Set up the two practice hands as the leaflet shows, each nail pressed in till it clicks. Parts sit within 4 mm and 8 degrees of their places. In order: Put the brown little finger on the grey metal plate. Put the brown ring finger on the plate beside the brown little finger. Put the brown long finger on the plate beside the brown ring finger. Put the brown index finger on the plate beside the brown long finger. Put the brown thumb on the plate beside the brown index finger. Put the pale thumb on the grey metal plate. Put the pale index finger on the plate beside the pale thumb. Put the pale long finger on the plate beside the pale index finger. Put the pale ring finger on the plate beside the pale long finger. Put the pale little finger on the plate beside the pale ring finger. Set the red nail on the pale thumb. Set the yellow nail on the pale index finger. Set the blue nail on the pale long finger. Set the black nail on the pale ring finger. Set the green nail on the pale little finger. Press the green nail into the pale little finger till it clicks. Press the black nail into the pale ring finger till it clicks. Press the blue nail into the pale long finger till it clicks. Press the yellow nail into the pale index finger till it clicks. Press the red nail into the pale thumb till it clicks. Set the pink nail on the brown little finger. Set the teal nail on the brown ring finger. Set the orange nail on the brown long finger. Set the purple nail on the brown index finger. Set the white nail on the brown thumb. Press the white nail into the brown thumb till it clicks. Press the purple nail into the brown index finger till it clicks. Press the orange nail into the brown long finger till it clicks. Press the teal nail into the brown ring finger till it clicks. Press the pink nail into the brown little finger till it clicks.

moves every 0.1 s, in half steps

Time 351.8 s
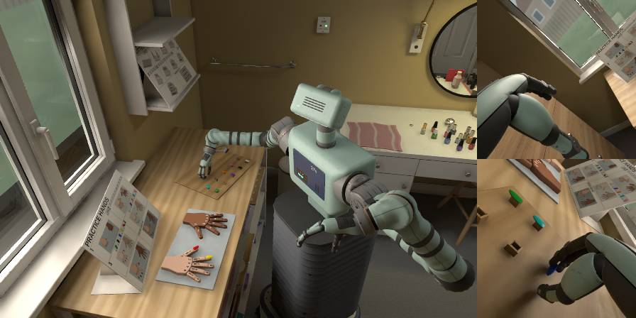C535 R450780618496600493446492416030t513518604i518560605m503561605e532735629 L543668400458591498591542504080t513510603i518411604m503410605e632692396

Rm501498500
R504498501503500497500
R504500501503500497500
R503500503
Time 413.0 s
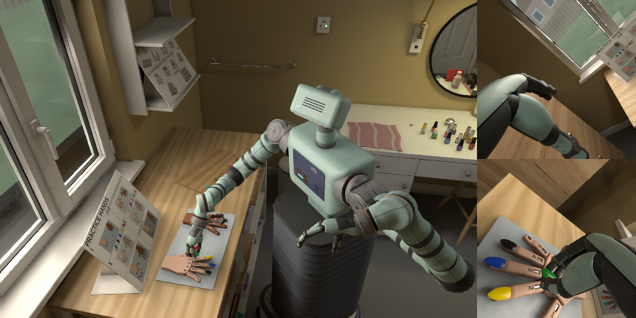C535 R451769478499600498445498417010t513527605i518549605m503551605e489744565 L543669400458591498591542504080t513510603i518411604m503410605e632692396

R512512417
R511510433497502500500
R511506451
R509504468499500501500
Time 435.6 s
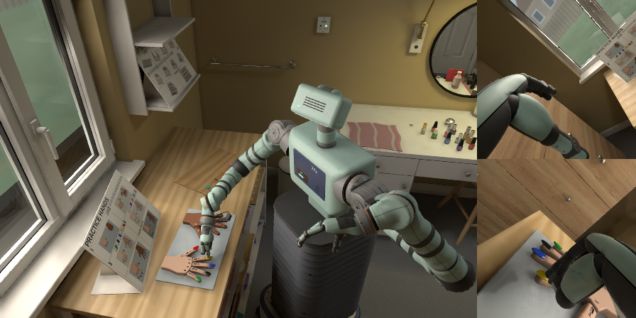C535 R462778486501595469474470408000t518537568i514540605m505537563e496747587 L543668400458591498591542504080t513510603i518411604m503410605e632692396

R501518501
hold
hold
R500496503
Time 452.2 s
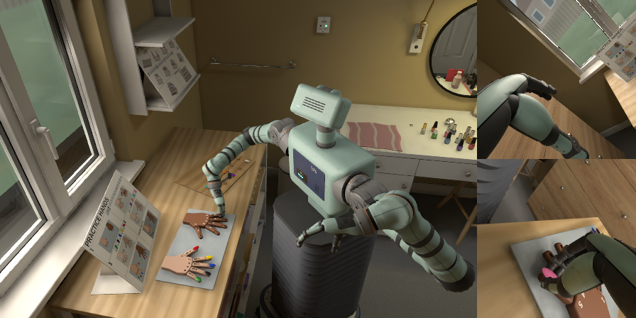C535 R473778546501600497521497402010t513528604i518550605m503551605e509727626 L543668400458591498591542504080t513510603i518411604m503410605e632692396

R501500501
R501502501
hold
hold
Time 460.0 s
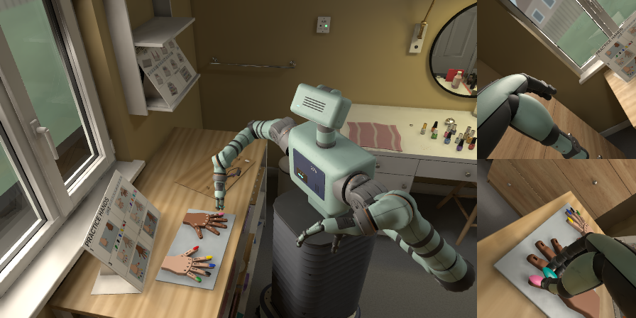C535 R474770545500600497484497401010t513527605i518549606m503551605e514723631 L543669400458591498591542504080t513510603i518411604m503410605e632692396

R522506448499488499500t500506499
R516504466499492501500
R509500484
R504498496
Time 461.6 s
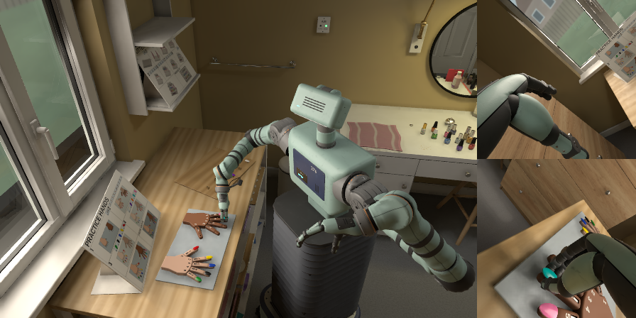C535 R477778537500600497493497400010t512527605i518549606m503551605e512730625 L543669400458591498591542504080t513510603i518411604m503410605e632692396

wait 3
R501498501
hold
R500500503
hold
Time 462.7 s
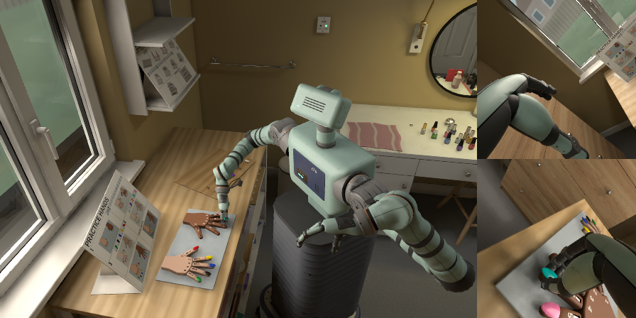C535 R477779537500600497493497400010t512527605i518549606m503551605e512731625 L543669400458591498591542504080t513510603i518411604m503410605e632692396

hold
R501498501
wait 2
Rt501503499i500498499
Rt500501500i500499500m500499500
Rt500499500i500501500m500501500
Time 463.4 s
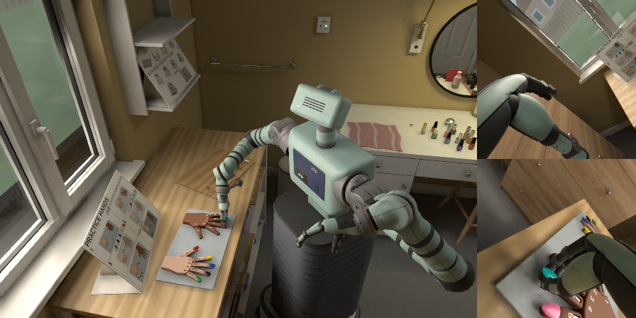C535 R477779537500600497493497400011t512526605i518550606m503551605e512731625 L543669400458591498591542504080t513510603i518411604m503410605e632692396

Rt500498500i500501500m500502500
Rt500498500i500502500m500503500
Rt500497500i500503500m500504500
Rt500496500i500507500m500504500
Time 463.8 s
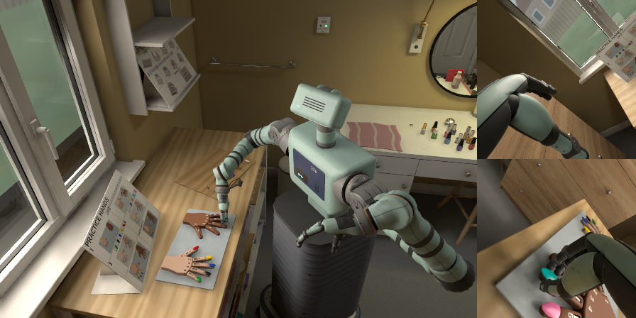C535 R477779537500600497493497400017t512524605i518552606m503555605e512731625 L543669400458591498591542504080t513510603i518411604m503410605e632692396

Rt501498499i500505499m500502500
R501498501
hold
Ri500499500
Ri500499500
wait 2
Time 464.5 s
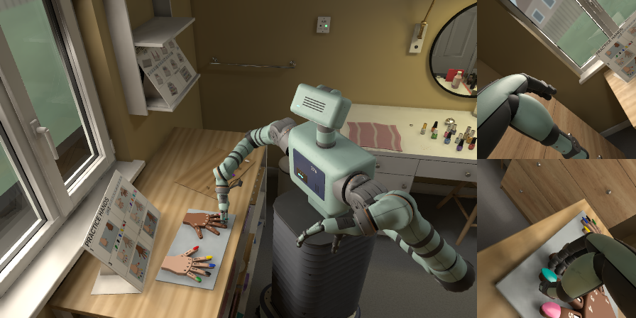C535 R477779537500600497493497400021t513522604i518556605m503556605e512731625 L543669400458591498591542504080t513510603i518411604m503410605e632692396

R501482501
R502466504
R500454518500504500500
R499448537499508499500
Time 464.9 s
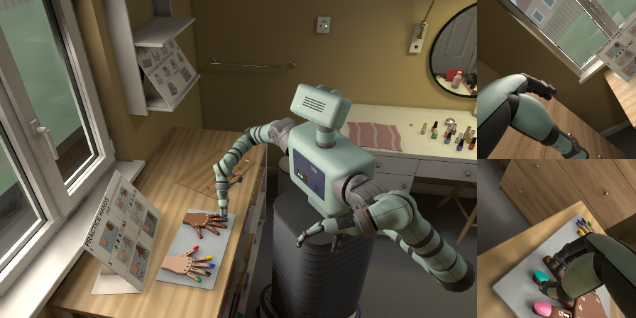C535 R477773539500600498492497400021t513522604i518556605m503556605e511726628 L543669400458591498591542504080t513510603i518411604m503410605e632692396

R500456567499512499500e537444549
R497470594500516500500e561440554
R497480606500516500500e575444551
R497486609500516500500
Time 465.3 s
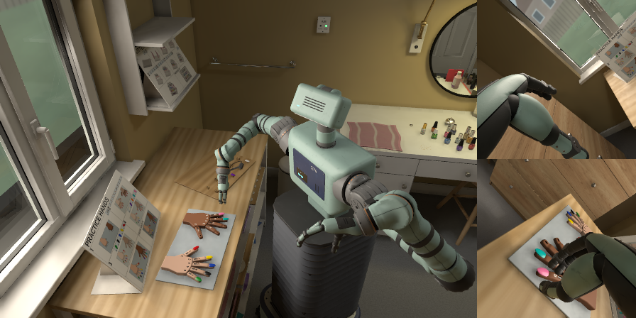C535 R477766557500600496481496402021t513522604i518556605m503556605e523714639 L543668400458591498591542504080t513510603i518411604m503410605e632692396

R495492611500518500500
R495496611500518500500
R497500612501518501500
R496502614503518500500e567492506
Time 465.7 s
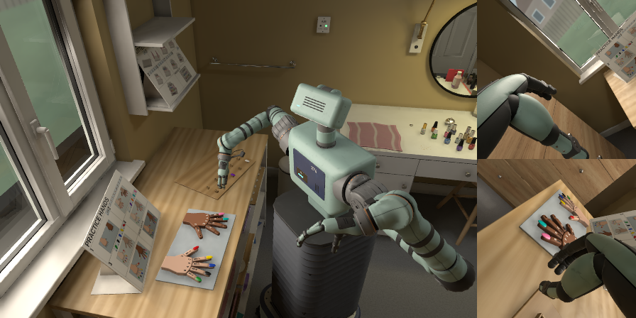C535 R475765582499600496468496405021t513522604i518556605m503556605e541707644 L543668400458591498591542504080t513510603i518411604m503410605e632692396

R496504614501516499500e558500501
R495508611500516500500
R497510609501518501500
R497512606503518500500
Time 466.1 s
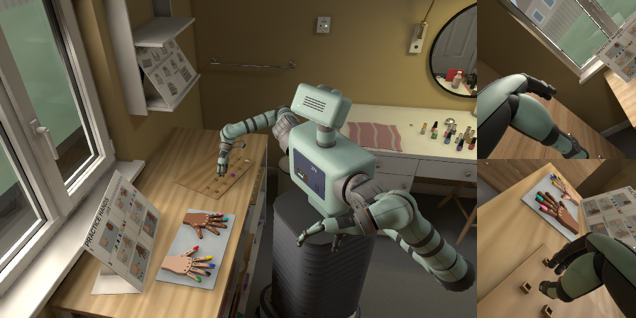C535 R474766606498600495456495410021t513522604i518556605m503556605e552708643 L543668400458591498591542504080t513510603i518411604m503410605e632692396

R497512594503514500500
R498510578503512500500
R498508560501510499500
R500506540500508500500
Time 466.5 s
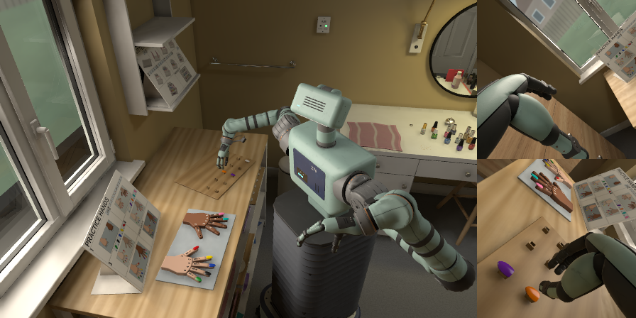C535 R474769623499600496448496415021t513522604i518556605m503556605e554709643 L543668400458591498591542504080t513510603i518411604m503410605e632692396

R500502521
hold
hold
hold
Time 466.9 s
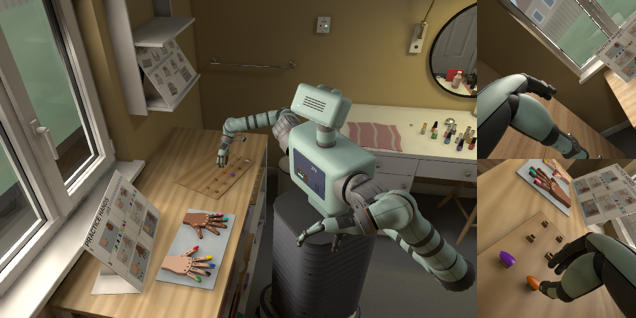C535 R473769626498600496446496416021t513522604i518556605m503556605e554709643 L543668400458591498591542504080t513510603i518411604m503410605e632692396

R500508500t500497500i500503500m500503500
R500520500503500500500
R501530501i500503500
R500536500
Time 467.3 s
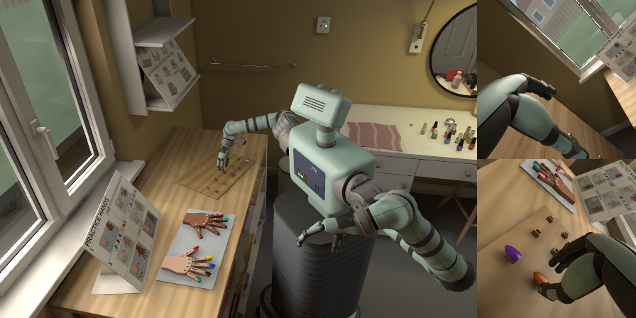C535 R473775626498600497447497416026t512520604i518559605m503559605e554712642 L543668400458591498591542504080t513510603i518411604m503410605e632692396

R500530500
R500520500500498500500
R500510500
R500500500
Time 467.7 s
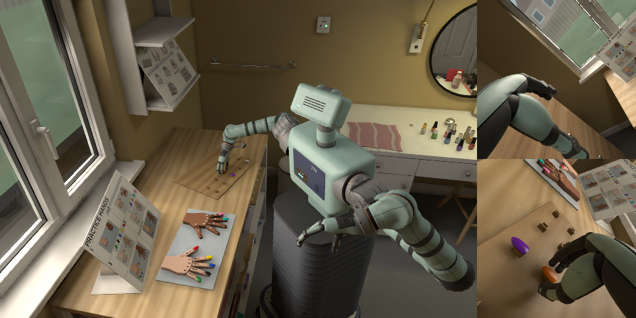C535 R473779626499600497447497415027t513520604i518559605m503559605e552716641 L543668400458591498591542504080t513510603i518411604m503410605e632692396

hold
hold
R501498499
R501498499500502500500
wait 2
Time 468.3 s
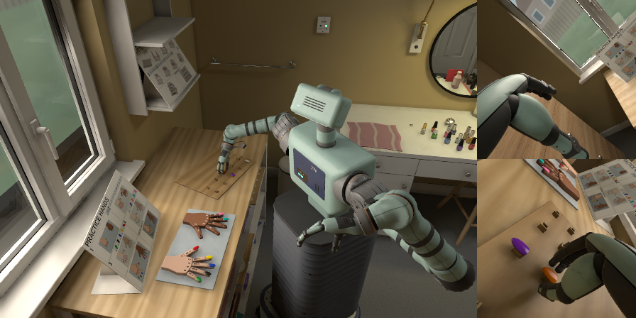C535 R473779626499600497447497416027t512520604i518559605m503559605e553716641 L543668400458591498591542504080t513510603i518411604m503410605e632692396

Rt500504501i500495500m500495500
hold
Rt500505500i500495500m500495500
Rt500505500i500494500m500494500
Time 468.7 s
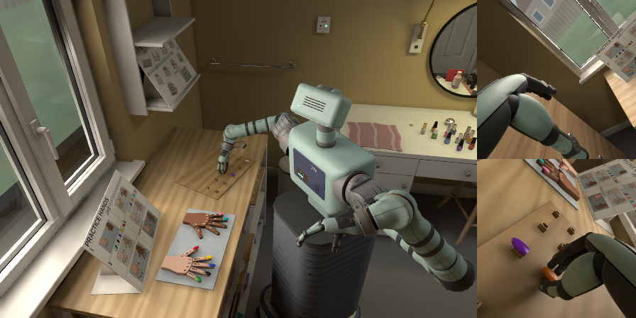C535 R473779626499600497447497416017t513524605i518554605m503554605e553716641 L543668400458591498591542504080t513510603i518411604m503410605e632692396

Rt500506500i500495500m500495500
Rt500505500i500494500m500494500
Rt500505500i500499500m501499500
Rt500504499i500497499m501498499
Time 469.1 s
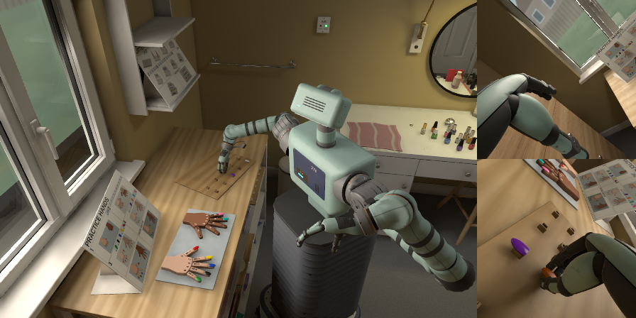C535 R473779626499600497447497416011t513527605i518551606m503551606e553716641 L543668400458591498591542504080t513510603i518411604m503410605e632692396

Rt500505498i500496498
R500498500
hold
Ri499497499
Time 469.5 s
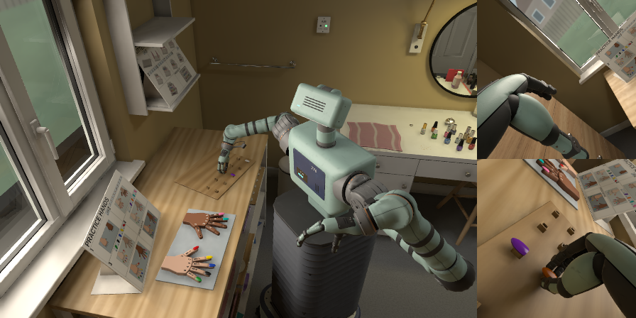C535 R473779626499600497447497416010t513527605i518550605m504551606e553716641 L543668400458591498591542504080t513510603i518411604m503410605e632692396

hold
R501490501
R500476500
R501462490
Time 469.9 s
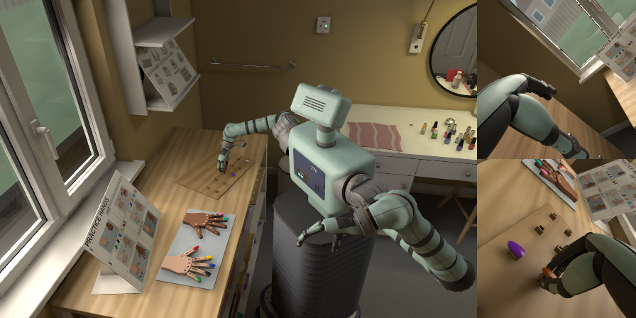C535 R473776625499600497446497416010t513527605i517550605m504551606e553714641 L543668400458591498591542504080t513510603i518411604m503410605e632692396

R503450476500498500500
R503450452500494500500
R504464420500494500500
R504478402499494501500
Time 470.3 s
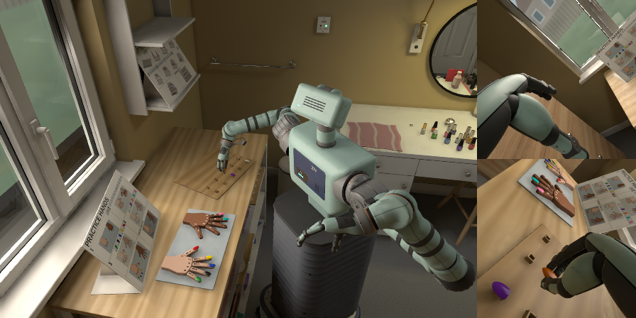C535 R474767612498600498449498414010t513527605i517550605m504551606e554708643 L543668400458591498591542504080t513510603i518411604m503410605e632692396

R502484395497492500500
R503490394499492499500
R505494392499494499500
R505496392497494500500
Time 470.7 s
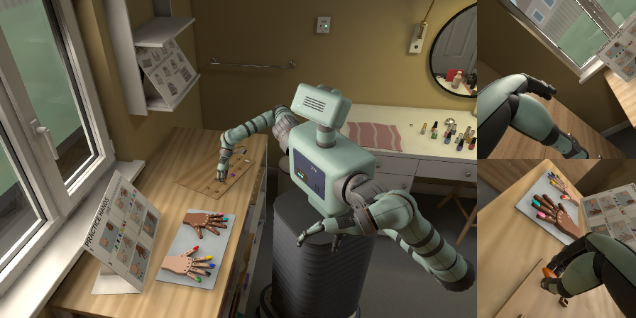C535 R475766588499600498454498411010t513527605i517550605m504551606e547707644 L543668400458591498591542504080t513510603i518411604m503410605e632692396

R503498391499492501500
R503500391499492501500
R503502391497494500500
R505506392497494500500e429548472
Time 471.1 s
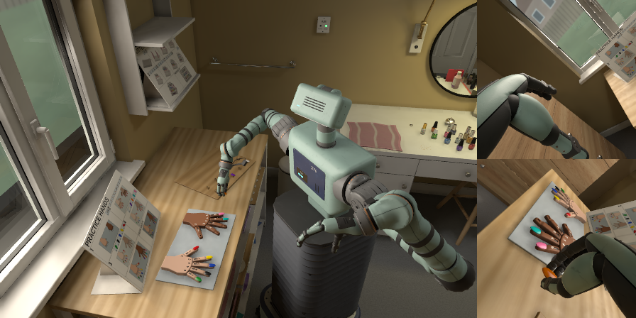C535 R476767564499600497459497409010t513527605i517550605m504551606e533711642 L543668400458591498591542504080t513510603i518411604m503410605e632692396

R503508394500492500500t501504499m500497499e428564460
R503508394500492500500
R503508394497494500500
R504510402497494500500
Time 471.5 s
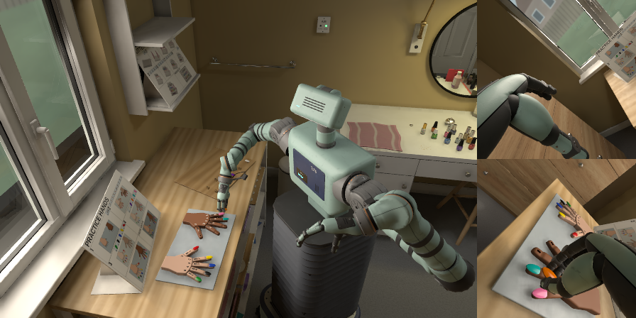C535 R476770540499600497463497407010t513527605i517550605m504550606e517725631 L543668400458591498591542504080t513510603i518411604m503410605e632692396

R503510418499494501500e458560436
R503506436499496501500e471548445
R503504454500496500500e479532460
R503502473
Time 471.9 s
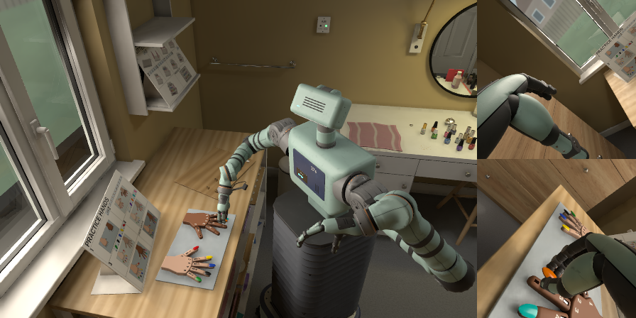C535 R477772527499600498467498406010t513527605i517550605m504550606e509735619 L543668400458591498591542504080t513510603i518411604m503410605e632692396

hold
R500498500497500500500
hold
hold
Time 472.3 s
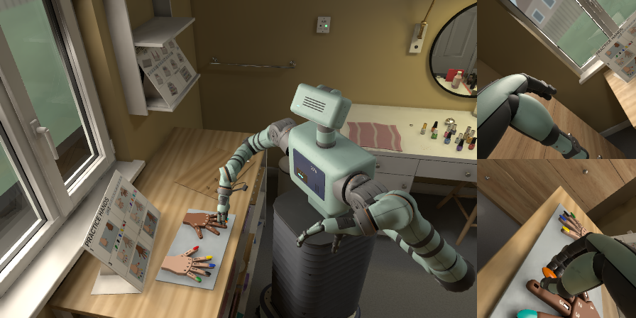C535 R477772526499600497467496406010t513527605i517550605m504550606e509736618 L543668400458591498591542504080t513510603i518411604m503410605e632692396

R501500501500498500500
R501502501500494500500
R502502504500492500500
R502502504500492500500
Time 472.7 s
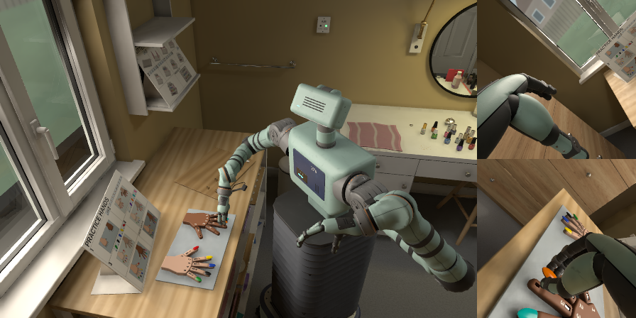C535 R477773527499600497471497404010t513527605i517550605m504550606e508736619 L543669400458591498591542504080t513510603i518411604m503410605e632692396

R502502504500492500500
R502502504500490500500
R502504504500490500500
R502504504500490500500
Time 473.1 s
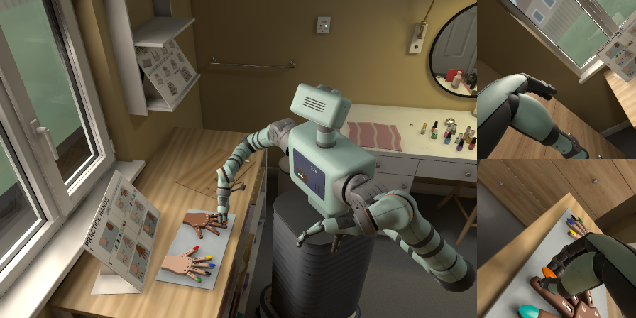C535 R477774527499600497478497403010t513527605i517550605m504550606e508734619 L543668400458591498591542504080t513510603i518411604m503410605e632692396

R502504504500492500500
R502504504500492500500
R503508503500494500500
R503512503
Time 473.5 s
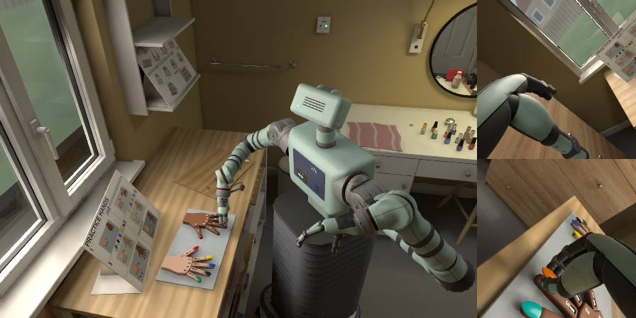C535 R477776528500600497483497402010t513527605i517550605m504550606e507734619 L543668400458591498591542504080t513510603i518411604m503410605e632692396

R500510503500498500500
R501508501
R501504501
hold
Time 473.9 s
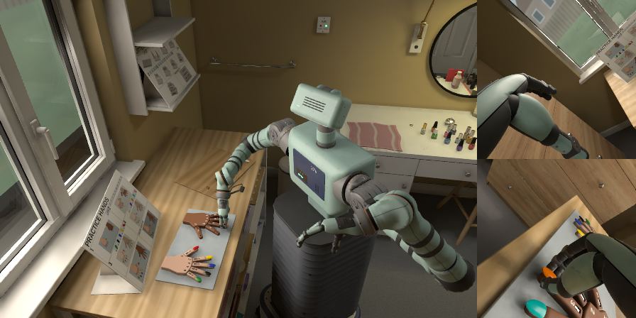C535 R477778528500600497484497401010t513527605i517550605m504550606e508735619 L543668400458591498591542504080t513510603i518411604m503410605e632692396

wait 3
R500500503
hold
R501500501
R501500501
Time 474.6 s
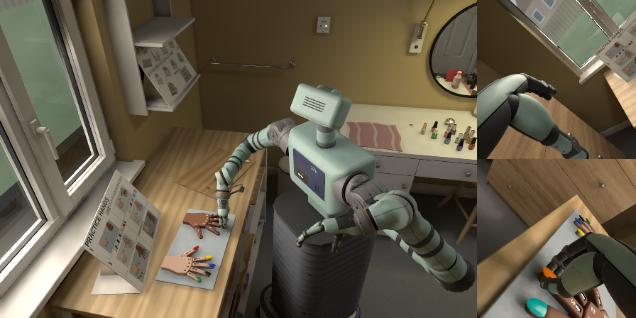C535 R477778528500600497484497401010t513527605i517550605m504550606e508735619 L543668400458591498591542504080t513510603i518411604m503410605e632692396

R501500501
Rt499505499m500499499
hold
hold
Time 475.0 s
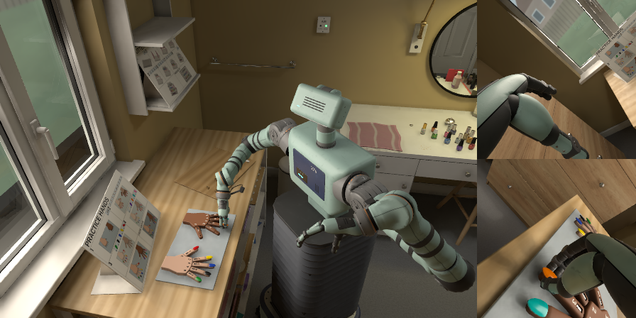C535 R477779528500600497484497401010t513527605i517550605m504550605e508735619 L543668400458591498591542504080t513510603i518411604m503410605e632692396

R501498501
R501500501
hold
hold
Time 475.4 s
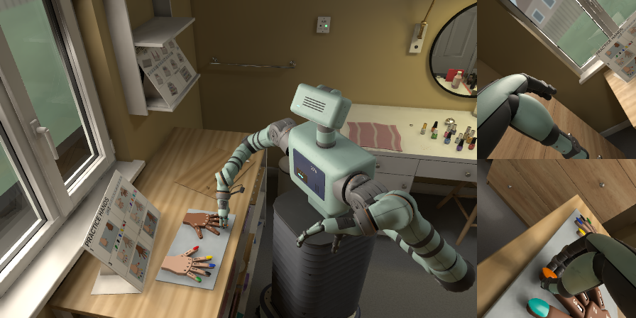C535 R477779528500600497484497401010t512527605i517550605m504551605e508735619 L543668400458591498591542504080t513510603i518411604m503410605e632692396

hold
Rt500502500i500499500m500499500
Rt500501500i500499500m500499500
Rt500499500i500501500m500501500
Rt500498500i500502500m500502500
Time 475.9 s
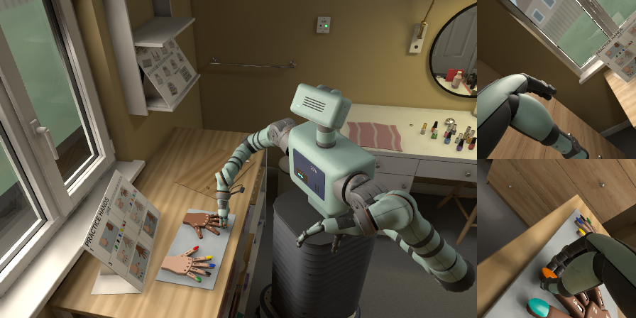C535 R477779528500600497484497401012t512526605i517551606m504551606e508735619 L543668400458591498591542504080t513510603i518411604m503410605e632692396

Rt500498500i500503500m500503500
Rt500497500i500503500m500503500
Ri500503500m500504500
hold
